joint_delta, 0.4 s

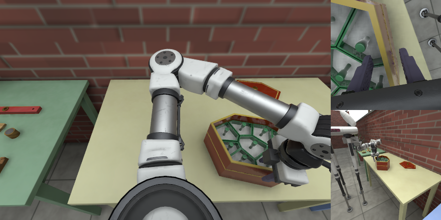R joints -5 99 81 136 82 91 -29, 401 -304 121, 8 -3 -100, -97 21 -8, 44. Torso joints 616. Base. Head 0 50. Camera 247 0 583, 65 0 -76, 0 -100 0

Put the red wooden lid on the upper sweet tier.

R435516426472437542580500 B500500500
